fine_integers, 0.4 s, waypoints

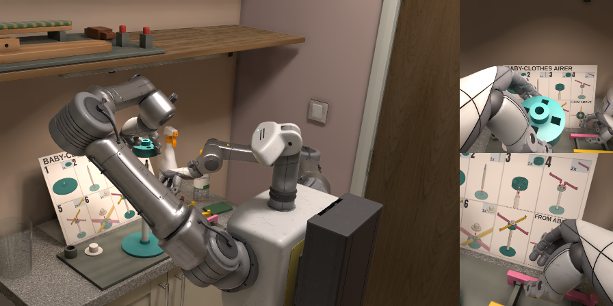R 657 -238 86, 10 49 -86, 99 -8 6, 34, tips 15 26 134, 26 75 135, 6 76 136, -11 43 72. L 563 -50 361, 14 -52 -85, -97 -25 0, 75, tips 11 -5 134, 26 -95 136, 7 -96 135, -11 -46 60. Base. Camera -482 1005 922, 53 -77 -36, -80 -59 8
65682,-23802,8638,-20230,-18927,-6046,3353,1452,2587,13401,2555,7525,13525,643,7597,13574,-1067,4336,7153,56336,-4966,36133,21623,-16677,6276,7451,1108,-478,13400,2597,-9528,13562,703,-9572,13525,-1082,-4622,6003,0,0,0

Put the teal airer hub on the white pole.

65713,-23724,8666,-20117,-18937,-6022,3387,1462,2554,13407,2554,7544,13529,641,7615,13580,-1066,4335,7163,56091,-5644,34933,21620,-16653,6306,5974,1208,-3280,13201,2459,-8104,13543,670,-8248,13412,-1077,-4509,6108,-6,-13,1
